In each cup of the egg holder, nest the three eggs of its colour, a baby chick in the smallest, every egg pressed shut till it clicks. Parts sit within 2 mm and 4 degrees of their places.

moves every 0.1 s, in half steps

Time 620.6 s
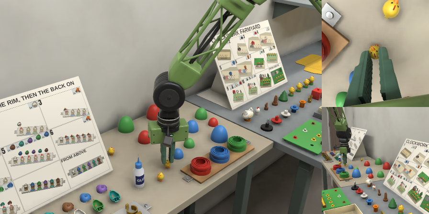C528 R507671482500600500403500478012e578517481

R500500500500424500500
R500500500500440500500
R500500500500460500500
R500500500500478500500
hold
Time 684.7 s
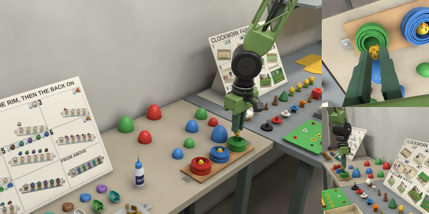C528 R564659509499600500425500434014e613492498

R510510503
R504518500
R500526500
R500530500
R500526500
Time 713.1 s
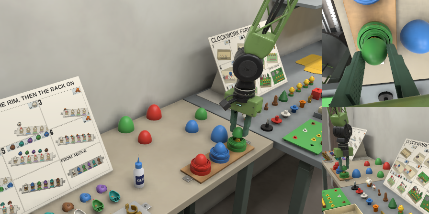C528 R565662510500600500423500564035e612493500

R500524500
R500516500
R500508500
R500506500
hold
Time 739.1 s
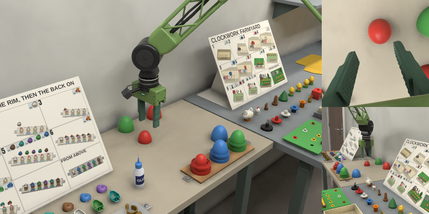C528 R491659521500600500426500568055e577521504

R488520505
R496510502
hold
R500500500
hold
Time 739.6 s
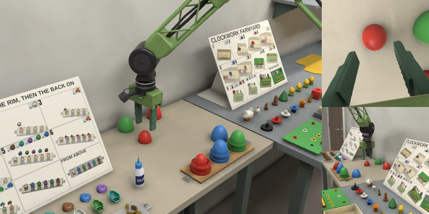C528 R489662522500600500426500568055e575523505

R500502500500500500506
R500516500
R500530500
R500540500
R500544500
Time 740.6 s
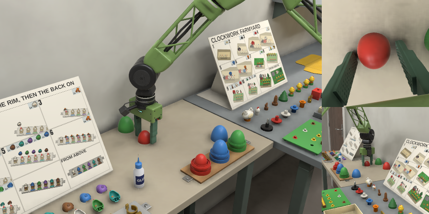C528 R489674522500600500426500568061e569530506

R500502500
hold
hold
R500498500500500500460
R500500500500500500460
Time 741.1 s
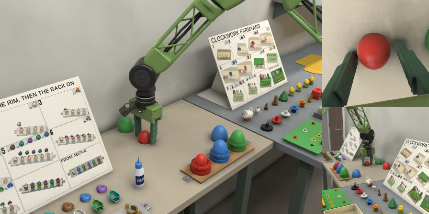C528 R489675522500600500426500568058e569530506

R500500500500500500460
R500500500500500500460
R500500500500500500490
R500500500500500500490
R500500500500500500490
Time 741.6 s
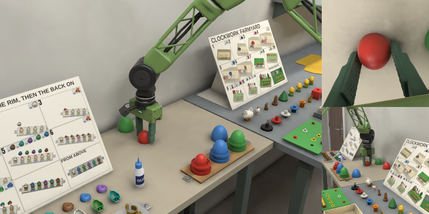C528 R489675522500600500426500568046e569530506

R500494500
R500488500
R502474498
R506462494
R517446483
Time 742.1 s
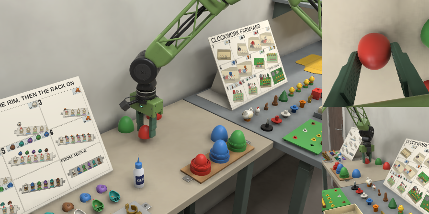C528 R490668521500600500426500568046e572526505

R530438472
R549442453
R562456440
R570470431
R574484427
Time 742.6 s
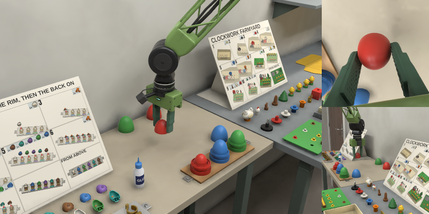C528 R505656506499600500426499568046e585511496

R576494427
R576498427
R578500427
R574500427
R562498438
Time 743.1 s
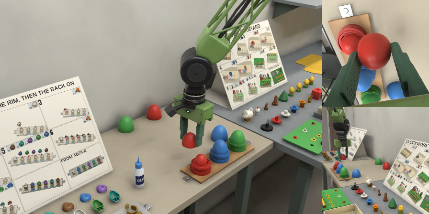C528 R524655488499600500426499568046e596501484

R549500453
R532500470
R521500483
R509500491
R502500496
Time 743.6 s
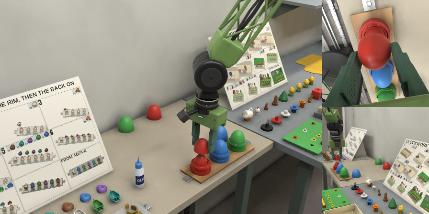C528 R533655480500600500426500568046e601498480

hold
hold
R500510500
R500524500
R500534500
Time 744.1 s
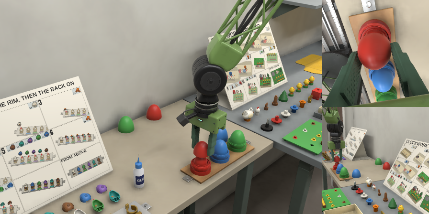C528 R533659480500600500426500568046e599500479

R500536500
R500530500
R500522500
R500512500
R500506500
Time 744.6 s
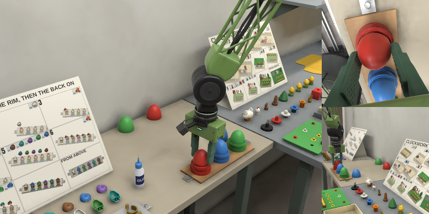C528 R533665480500600500426500568046e594503479

R500502500
hold
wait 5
R500504500
R500506500
R500506500
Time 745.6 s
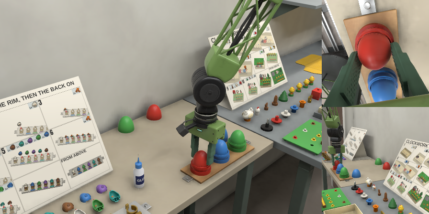C528 R533666480500600500426500568046e593504479

R500506500
R500506500
R500506500
hold
hold
R500502500
R500500500
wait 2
R500500500500500500514
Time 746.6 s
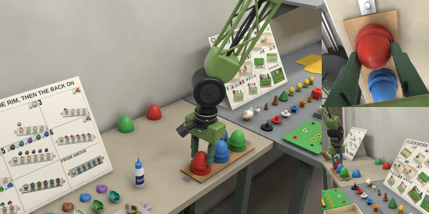C528 R533666480500600500426500568046e593504480

R500500500500500500509
hold
hold
R500498500
R500494500
R500486500
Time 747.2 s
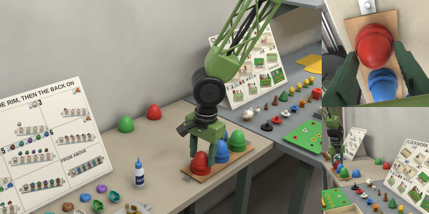C528 R533666480500600500426500568055e593504480

R500476500
R496464502500502500500
R493452508500506500500
R477458523498514502500
R455474541496526502500
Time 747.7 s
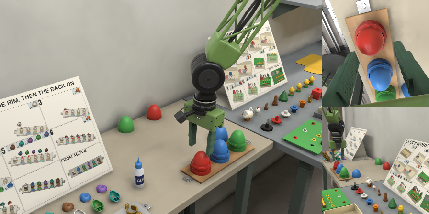C528 R530656482499600500430500572055e599499481

R439490556496534504500
R436496560496534504500
R438494560496534506500
R436500560498536506500
R438498560498536506500
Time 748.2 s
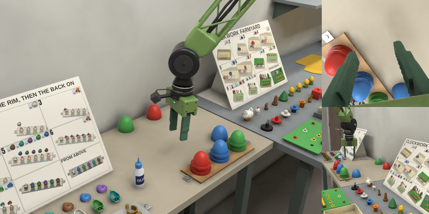C528 R515654496495600497454500589055e593504491

R436500560498534506500
R436500560498534506500
R438500560498534506500
R438500562501534508500
R436502562501536508500
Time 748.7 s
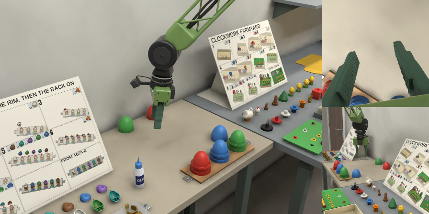C528 R495654515488599499489500599055e586512500

R438502560501536508500
R438504562500534506500
R436504562500534506500
R436506562503534508500
R443508556503532508500
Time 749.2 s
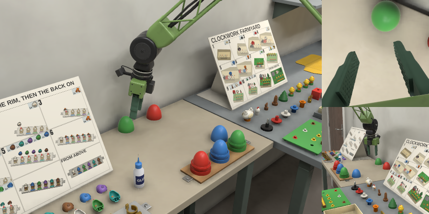C528 R478655532483598504523500597055e577521508

R455510545502526506500
R468510532502518504500
R481510517502512502500
R493508508500506502500
R496504504500502502500
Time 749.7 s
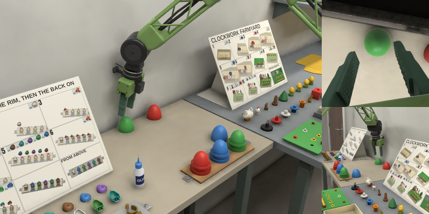C528 R470658540481598508538500592055e573527512

hold
R500500498
hold
hold
R500500500500500500517
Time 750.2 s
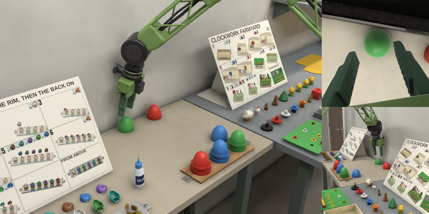C528 R470657540481598508539500592055e573527512

hold
hold
hold
R500502500
R500512500
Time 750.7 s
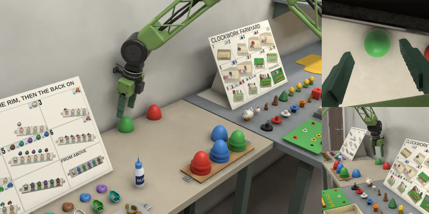C528 R470658540481598508539500592072e572528512

R500526500
R502538500
R502544500
R500544500
R500540500
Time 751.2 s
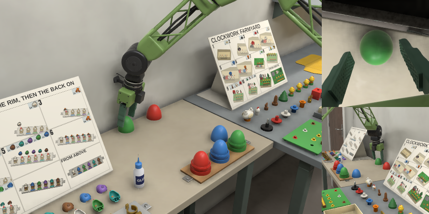C528 R470666540481598508539500592072e569532513

R500532500
R500522500
R500514500
R500508500
hold
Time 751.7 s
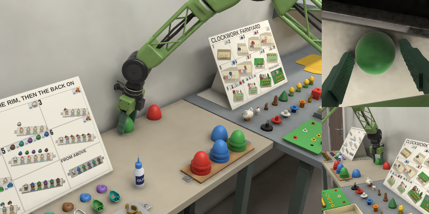C528 R470673540481598508539500592072e566535513

hold
hold
R500500500500500500460
R500500500500500500460
R500500500500500500460
R500500500500500500460
